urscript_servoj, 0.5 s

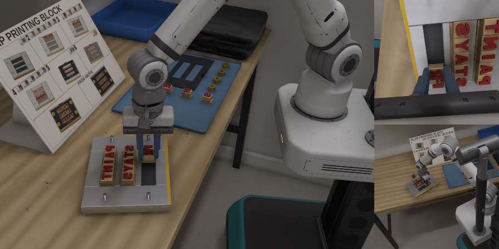R joints -32 34 103 0 43 112, 517 281 47, 0 0 -100, 99 16 0, 25. Torso joints 434. Camera 397 988 655, 4 -81 -59, -100 -8 5
servoj([-0.5509, 0.5923, 1.7974, 0.0035, 0.7479, 1.9580])
rq_move(197)
set_torso([0.434])

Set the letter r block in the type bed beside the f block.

servoj([-0.5488, 0.6059, 1.8007, 0.0034, 0.7312, 1.9560])
rq_move(211)
